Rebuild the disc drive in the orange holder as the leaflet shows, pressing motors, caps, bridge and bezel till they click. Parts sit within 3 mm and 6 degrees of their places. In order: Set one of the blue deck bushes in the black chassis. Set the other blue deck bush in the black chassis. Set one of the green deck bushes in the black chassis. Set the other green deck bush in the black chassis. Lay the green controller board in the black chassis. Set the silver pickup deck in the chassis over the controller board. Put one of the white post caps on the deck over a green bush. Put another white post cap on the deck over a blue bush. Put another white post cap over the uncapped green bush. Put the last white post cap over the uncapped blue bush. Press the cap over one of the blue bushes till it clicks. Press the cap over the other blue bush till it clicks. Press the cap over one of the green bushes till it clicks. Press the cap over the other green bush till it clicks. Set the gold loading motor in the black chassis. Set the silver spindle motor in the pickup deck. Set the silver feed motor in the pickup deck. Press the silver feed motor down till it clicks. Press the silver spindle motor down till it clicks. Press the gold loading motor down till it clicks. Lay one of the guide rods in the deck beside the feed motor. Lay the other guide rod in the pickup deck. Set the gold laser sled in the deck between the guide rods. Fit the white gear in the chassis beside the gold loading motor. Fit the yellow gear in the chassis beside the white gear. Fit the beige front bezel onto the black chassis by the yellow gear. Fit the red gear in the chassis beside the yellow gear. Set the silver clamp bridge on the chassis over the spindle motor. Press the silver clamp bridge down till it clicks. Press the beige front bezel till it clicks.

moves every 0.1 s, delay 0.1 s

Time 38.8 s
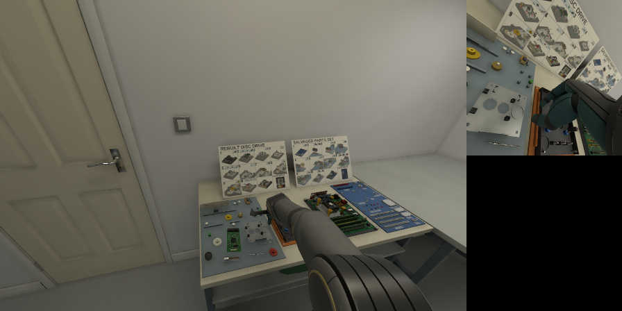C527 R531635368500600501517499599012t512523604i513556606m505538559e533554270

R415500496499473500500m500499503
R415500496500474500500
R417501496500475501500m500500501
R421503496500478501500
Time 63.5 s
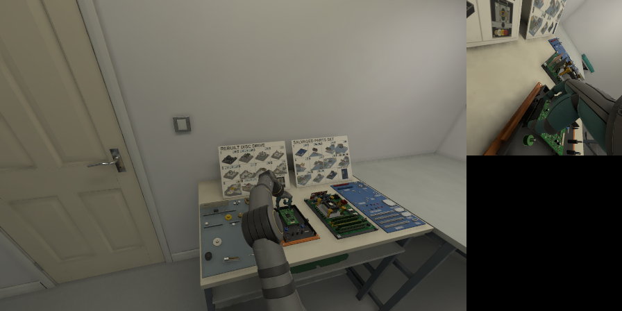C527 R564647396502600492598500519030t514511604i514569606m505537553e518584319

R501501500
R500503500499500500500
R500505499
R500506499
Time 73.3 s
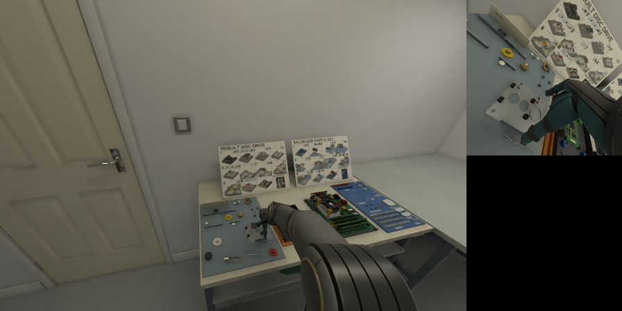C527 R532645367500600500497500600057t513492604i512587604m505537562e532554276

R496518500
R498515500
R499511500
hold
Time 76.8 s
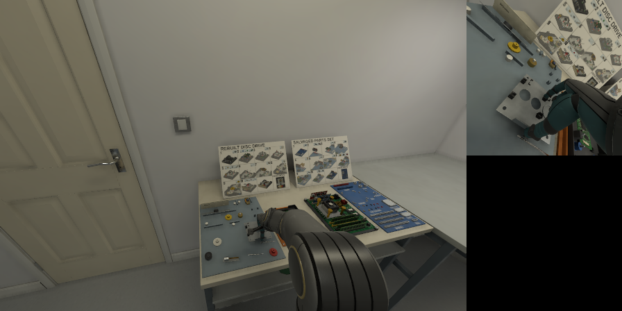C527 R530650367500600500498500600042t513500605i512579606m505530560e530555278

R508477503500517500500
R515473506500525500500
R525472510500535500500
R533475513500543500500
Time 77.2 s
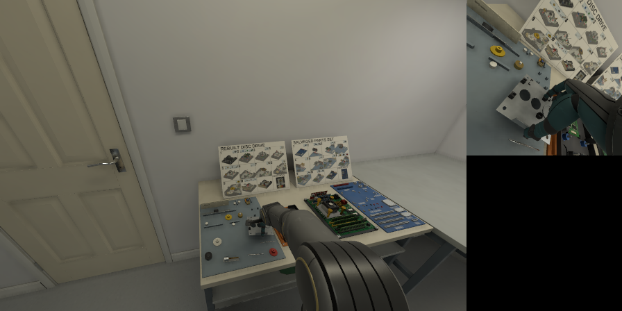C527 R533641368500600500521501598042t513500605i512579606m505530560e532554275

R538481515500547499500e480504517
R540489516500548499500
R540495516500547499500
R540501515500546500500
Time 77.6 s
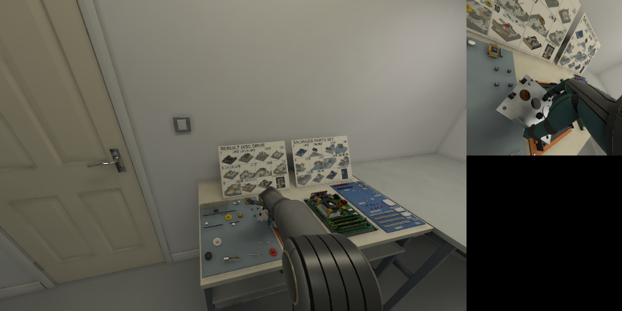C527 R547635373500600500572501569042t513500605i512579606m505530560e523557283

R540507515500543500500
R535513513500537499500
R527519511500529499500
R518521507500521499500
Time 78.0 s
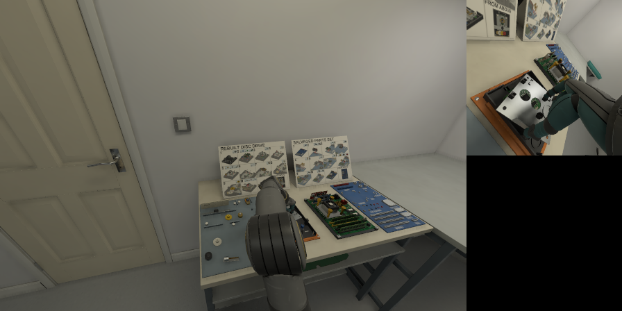C527 R561638378500600499597500524042t513500605i512579606m505530560e515566300

R510516503501512500500
R504509501501506500500
hold
R500501500
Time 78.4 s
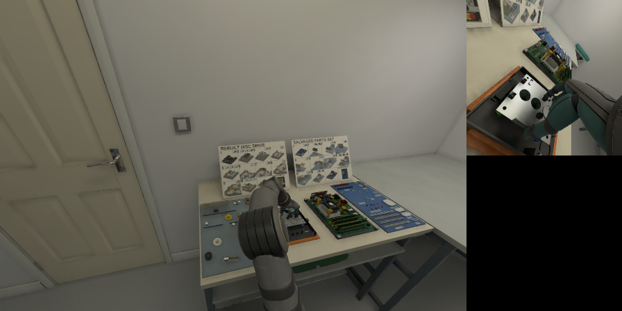C527 R565643379500600500600500508042t513500605i512579606m505530560e514570304

hold
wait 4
R501501500
R500503500502500500500
R500505500
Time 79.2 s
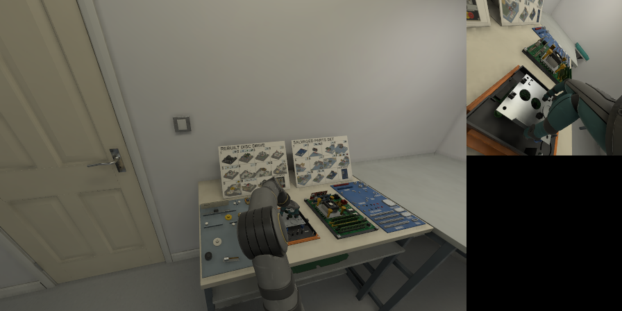C527 R565644379500600500600500508042t513500605i512579606m505530560e514570304

R500506500
R501506500
R501506500
R500506500
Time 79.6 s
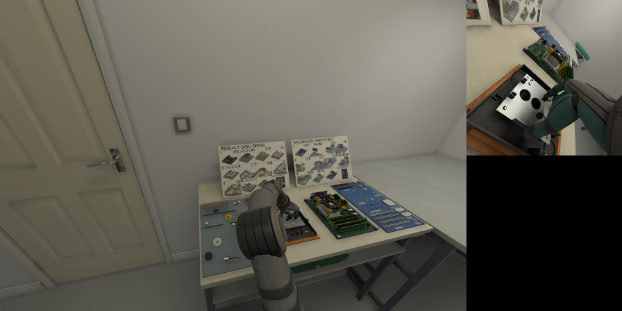C527 R565646379500600502600500508042t513500605i512579606m505530560e514570305

R500505500
R500503500
hold
hold
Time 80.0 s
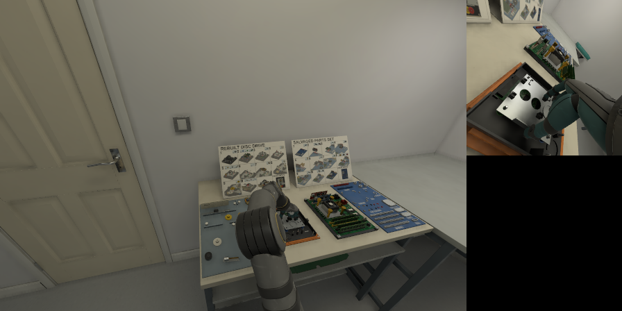C527 R565648379500600502600500508042t513500605i512579606m505530560e513571305

hold
Rt500512501i500488501
Rt500501500i500499500
Rt500499500i500501500
Rt500499500i500501500
Rt500498500i500501500
Rt500498500i500502500
Rt500497500
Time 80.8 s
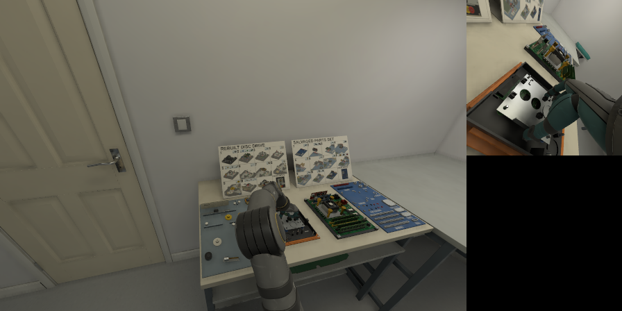C527 R564648379500600502600500508049t512495605i512584605m505530560e513571305

Rm500501500
Rt500498500i500501500m500503501
Rm500504501
Rt500499500i501501500m500504502
R500498500m500503502
R500495500
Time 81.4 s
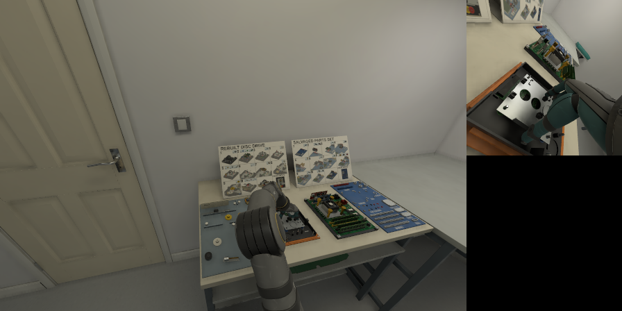C527 R565648379500600502600500508054t512493604i512585605m505535561e513570305

R501490500m500502501
R501485500m500501500
R501481501
R500483501
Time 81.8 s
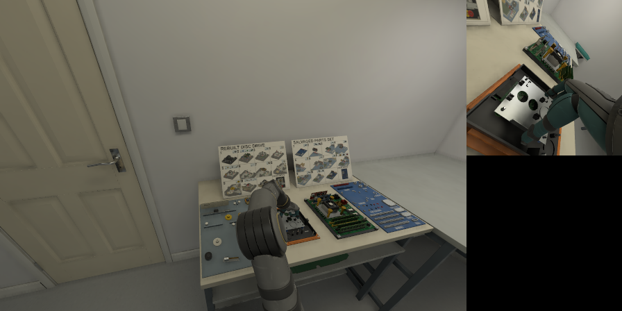C527 R565644379500600502600500508055t512493604i513585605m505536562e514569303

R500490501
R500496500
hold
hold
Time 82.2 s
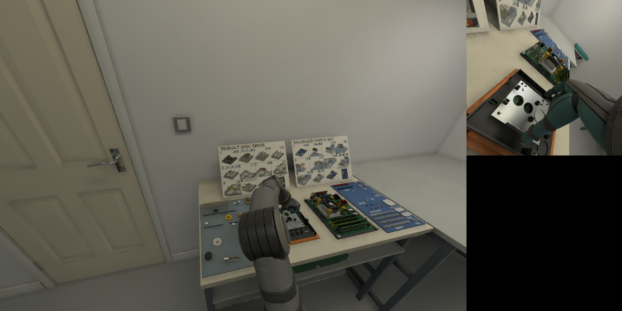C527 R565640379500600502600500508055t512493604i513585605m505536562e515568303

hold
R493497504500496500500t500505500i500495500
R483494509500491500500t500510500i500490500
R469494517500481500500t500511500i500489500
R458496523500472500500t500510500i500489500
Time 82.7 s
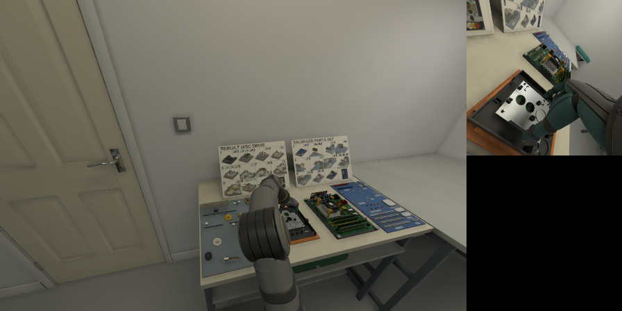C527 R561639381500600502599500516044t512501605i513577606m505536562e514567301

R449498527500461500500t500510500i500488500
R444499529500453500500t500511500i500489500
R444500529499449500500t500509500i500489500
R445500529499448500500t500509500i500495500
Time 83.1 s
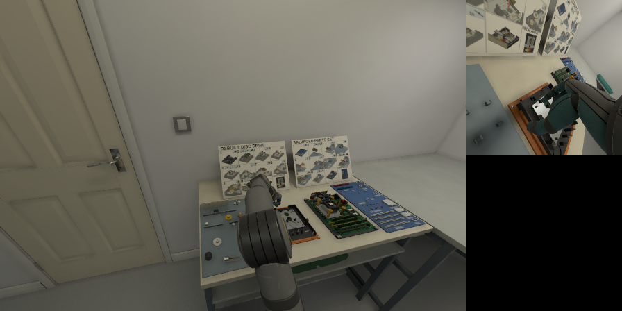C527 R542638391500600501579500562025t512513605i513563606m505536562e515565299

R445499529500448500500t500508500i500494500
R445499529501448500500t500502499i500494499
R446500529501451500500t500501500i500497500
R448502529500456501500t500502500i500498500
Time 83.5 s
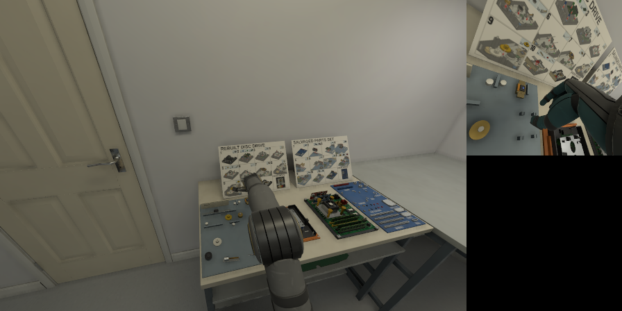C527 R521638402500600500524500597014t513520604i513556605m505536562e521566303

R456507525500466501500t500506499i500495499m500500499
R466512519500476501500t500501500i500499500m500501500
R480512511500485501500t500501500i500502500m500500501
R490510505500492501500m500500501
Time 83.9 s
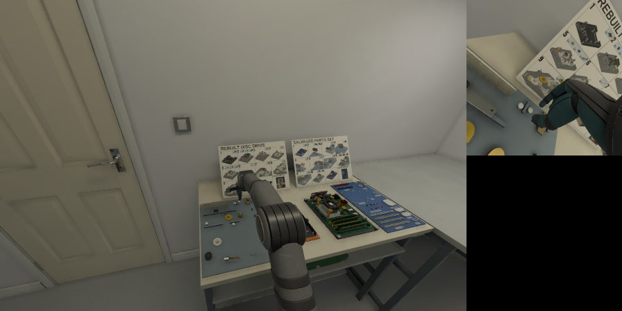C527 R506641410501600500484501599010t513523604i513554605m505537562e525573311

hold
hold
hold
R501500500
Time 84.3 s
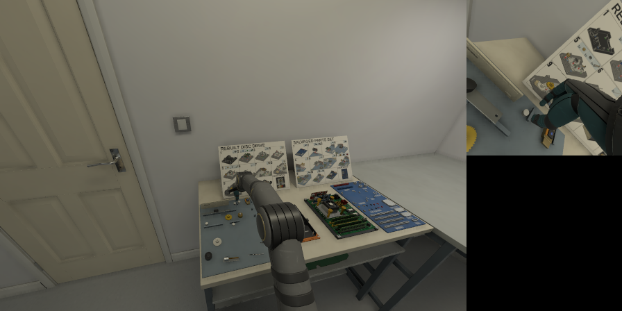C527 R504643411500600500479500598012t512522605i513556605m505537563e526573312

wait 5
R498507500
R496515499
R495520499
R496518499
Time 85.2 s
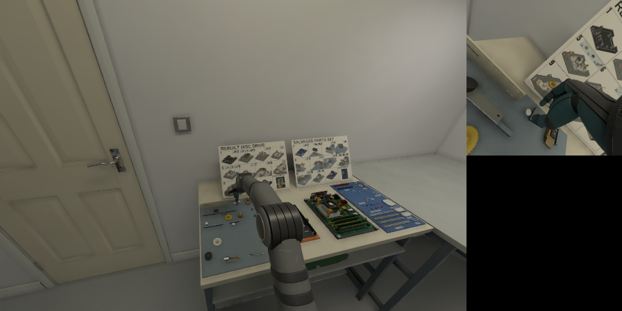C527 R503647411500600500479500598012t513522605i513556605m505537563e525575313

R498514500
R499510500
R500506500
hold
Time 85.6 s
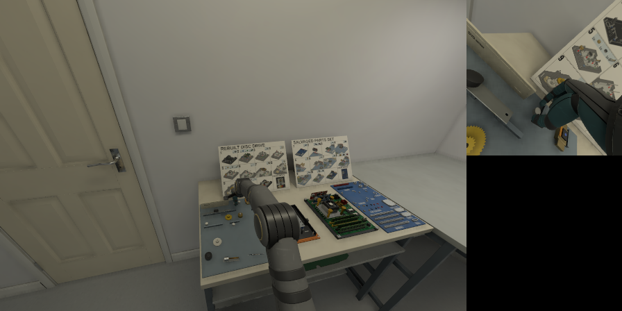C527 R503652411500600500480500598012t513522605i513556605m505537563e524576314

hold
hold
Ri499500500
hold
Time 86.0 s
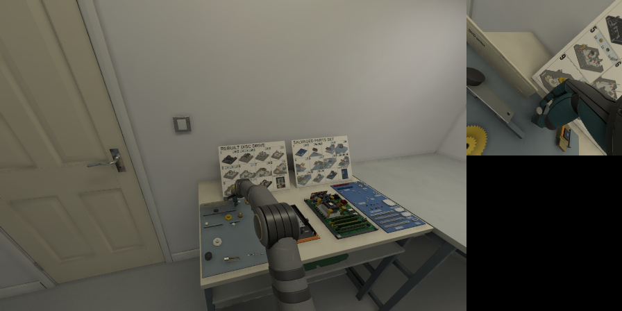C527 R503652411500600500479500598012t513522605i513556605m505537563e524576314

Rt500502500i499499500
Rt500505500i500495500
Rt500505500
Rt500505500i501494500
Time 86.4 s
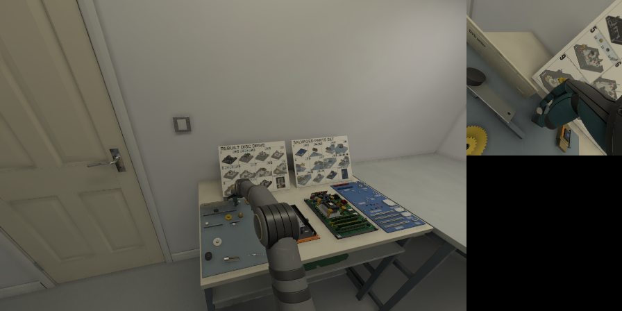C527 R503652411500600500479500598008t513525605i513554606m505537563e524576314

Rt500505500i501494500
Rt500505500i501494500
Rt500502499i500497499
Rt501506498i501493497m500500498
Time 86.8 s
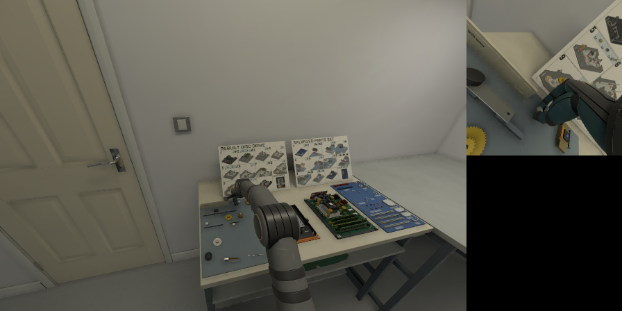C527 R503652411500600500479500598003t512529605i513551606m505537563e524576314

Rm500500497
Rt501508498i501492498
Ri501493498m500500497
Rt501507498
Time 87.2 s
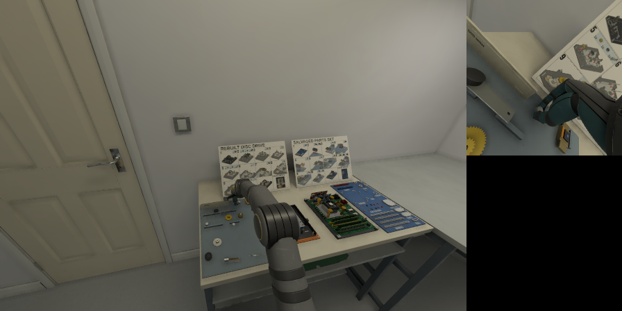C527 R503652411500600500479500598002t513529605i513549605m505537560e524576314

Rm500500497
hold
hold
Rm500500498
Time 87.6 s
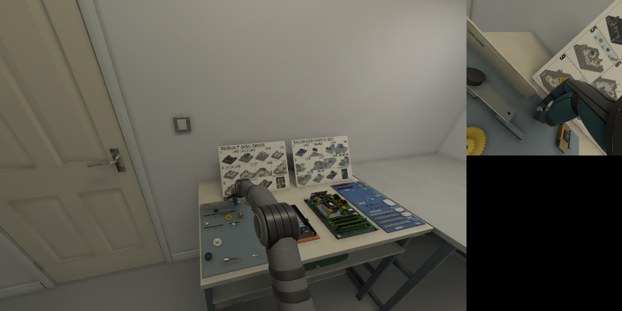C527 R503652411500600500479500598002t513529605i513549605m505537557e524576314

Rm499498499
Ri501495499
hold
Rm500498500
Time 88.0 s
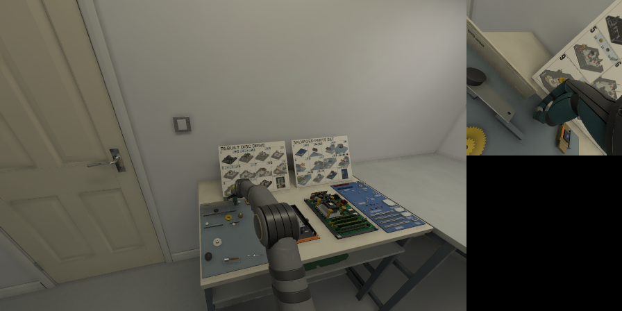C527 R503652411500600500479500598001t513529605i513550606m505535556e524576314

hold
hold
hold
hold
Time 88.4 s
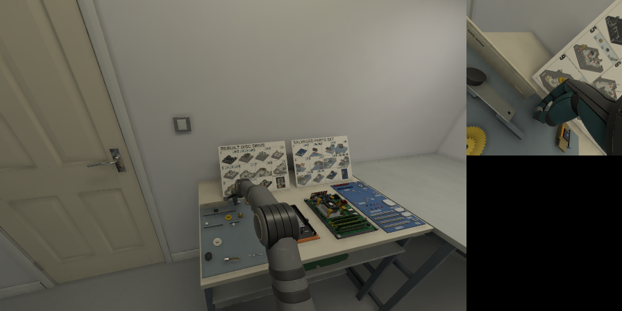C527 R503652411500600500479500598000t513529605i513550606m505534556e524576314

hold
hold
R500498500
R500495500
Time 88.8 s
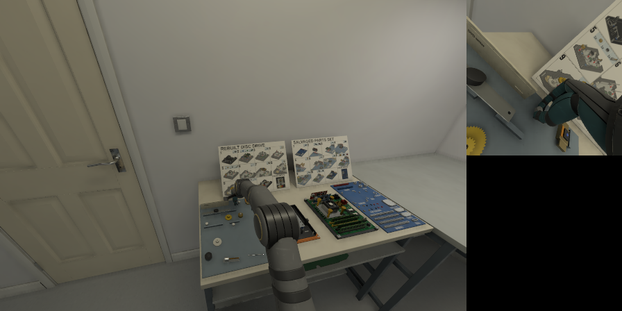C527 R503652411500600500479500598000t513529605i513550606m505534556e524576314

R501490500
R503485500
R514479497500503500500
R529475494500506500500
